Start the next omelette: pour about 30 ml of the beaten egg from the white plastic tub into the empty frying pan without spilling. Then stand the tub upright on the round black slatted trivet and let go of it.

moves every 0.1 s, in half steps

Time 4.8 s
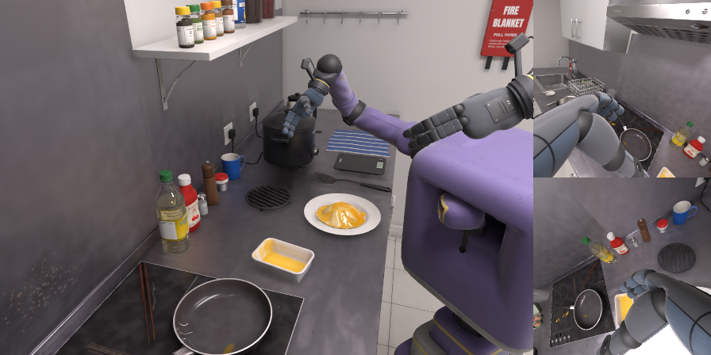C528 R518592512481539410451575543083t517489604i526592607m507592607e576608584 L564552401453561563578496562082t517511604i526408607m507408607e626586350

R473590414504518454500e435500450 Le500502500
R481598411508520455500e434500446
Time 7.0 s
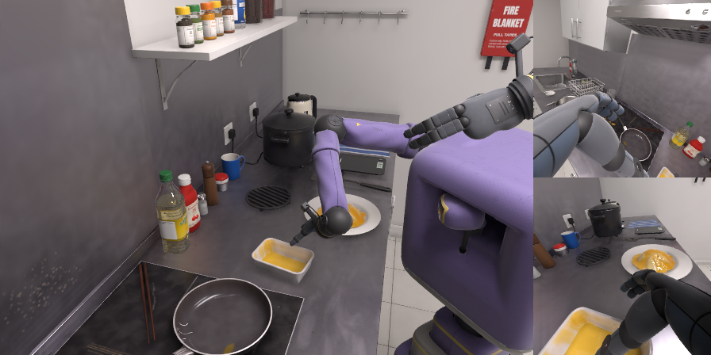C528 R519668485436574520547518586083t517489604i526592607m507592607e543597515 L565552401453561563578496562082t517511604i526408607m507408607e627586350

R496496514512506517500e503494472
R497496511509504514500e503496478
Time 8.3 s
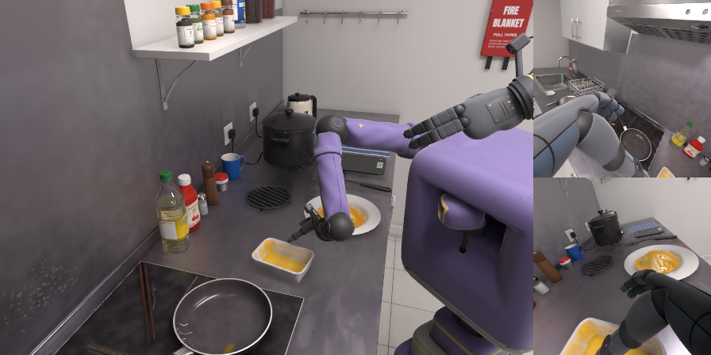C528 R518667487428563528548517586083t517489604i526592607m507592607e543595511 L565552401453561563578496562082t517511604i526408607m507408607e627586350

R503496501
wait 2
R499504503t500504501i500495500m500495500
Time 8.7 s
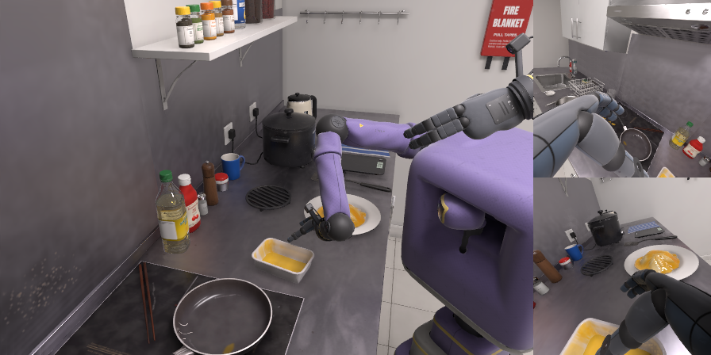C528 R518667487428563528548517586083t517489604i526592607m507592607e543595511 L565552401453561563578496562082t517511604i526408607m507408607e627586350

R495512504500502500500
R487526506500504500500i500495500m500495500
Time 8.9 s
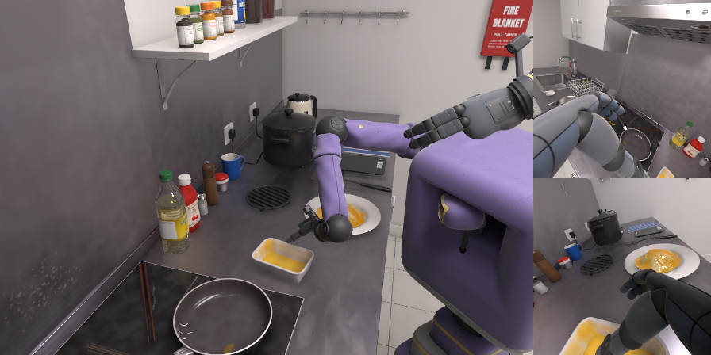C528 R517669488428563529549517585080t517493605i526588607m507588607e543596511 L565552401453561563578496562082t517511604i526408607m507408607e627586350

R480540509500504500500t500507501i500495500m500495500
R478544509i500495500m500495500
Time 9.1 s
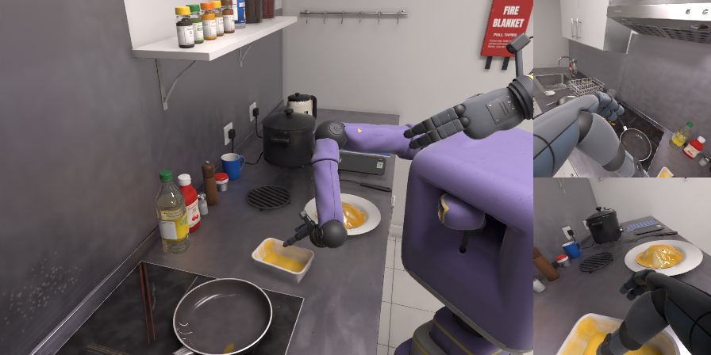C528 R515672488428563530550517585076t517494605i526586607m507586607e543599510 L565552401453561563578496562082t517511604i526408607m507408607e627586350

R480542509500502500500t500506500i500495500m500495500
R482538508t500504500i500495500m500495500
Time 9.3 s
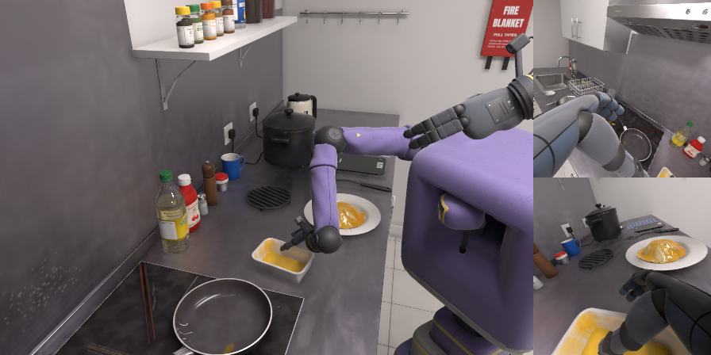C528 R512678490429563531551517584067t517499606i526582607m507582607e542603509 L564552401453561563578496562082t517511604i526408607m507408607e627586350

R484536508t500503500i500495500m500495500
R489526506t500504500i500495500m500495500
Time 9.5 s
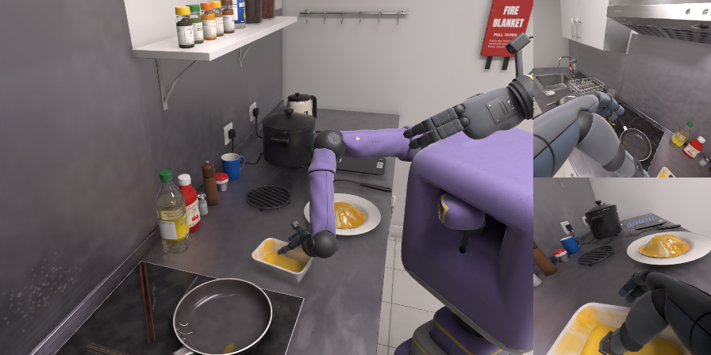C528 R510682490429563531551517584063t517501606i526579607m507579607e542606508 L565552401453561563578496562082t517511604i526408607m507408607e627586350

R493516504t500504500i500495500m500495500
R499506503t500504500i500495500m500495500
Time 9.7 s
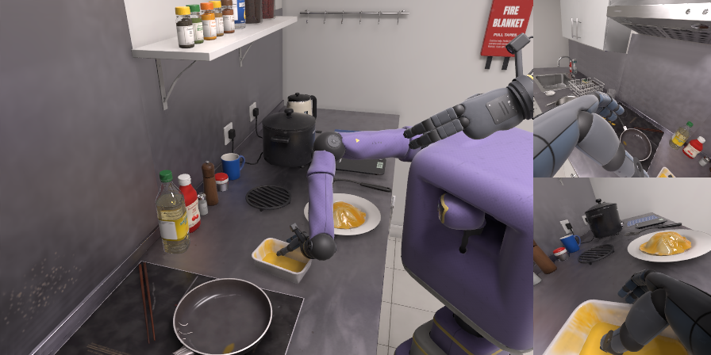C528 R509684491429563531551517584058t517503606i526577607m507577607e542607508 L564552401453561563578496562082t517511604i526408607m507408607e627586350

Rt500504500i500495500m500495500
R502498499t500504500i500495500m500495500
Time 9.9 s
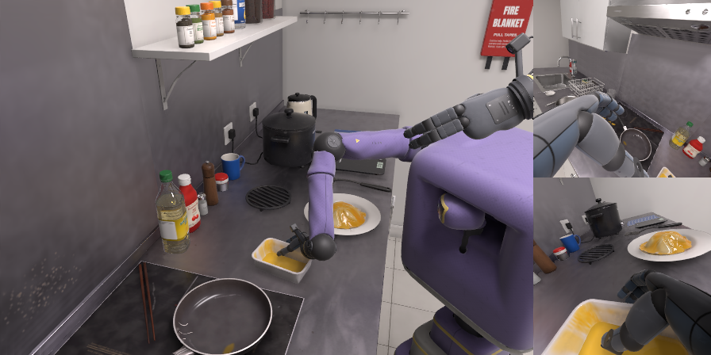C528 R509684491429563531551517584052t517506606i526573607m507573607e542607508 L565552401453561563578496562082t517511604i526408607m507408607e627586350

Rt500504500i500495500m500495500
Rt500504500i500495500m500495500
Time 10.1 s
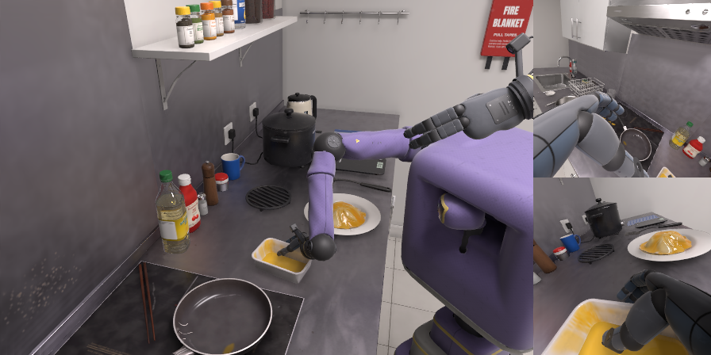C528 R509684490429563531551517584048t517507606i526571607m507571607e542608508 L565552401453561563578496562082t517511604i526408607m507408607e627586350

Rt500504500i500495500m500495500
Rt500504500i500495500m500495500
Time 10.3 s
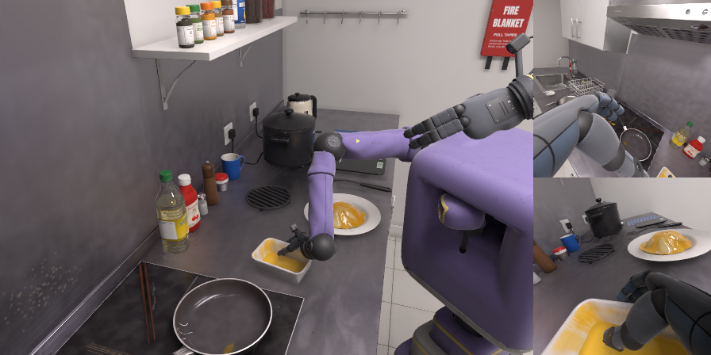C528 R509684490429563530551517584042t517510606i526567607m507567607e542608508 L565552401453561563578496562082t517511604i526408607m507408607e627586350

Rt500504500i500495500m500495500
Rt500504500i500495500m500495500
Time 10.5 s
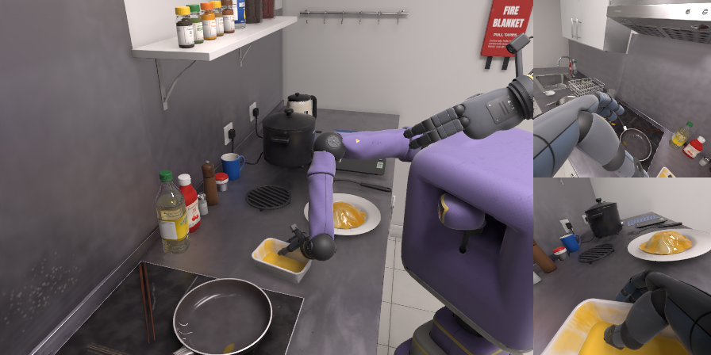C528 R509684490429563530551517584037t517512606i526564607m507564607e542608508 L565552401453561563578496562082t517511604i526408607m507408607e627586350

Rt500504500i500495500m500495500
Rt500504500i500495500m500495500
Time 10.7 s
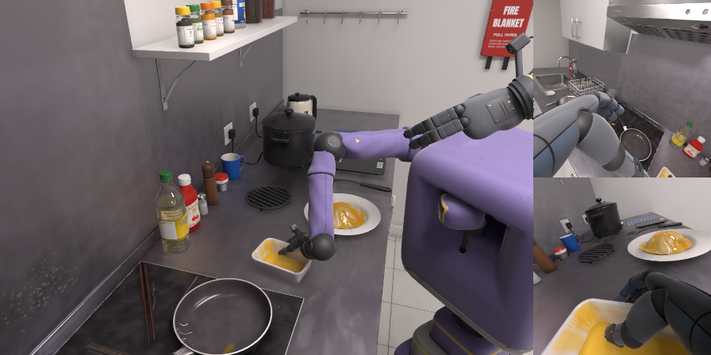C528 R509684490429563530551517584031t517514606i526561607m507561607e542608508 L565552401453561563578496562082t517511604i526408607m507408607e627586350

Rt500505500i500495500m500495500
Rt500505500i500495500m500495500
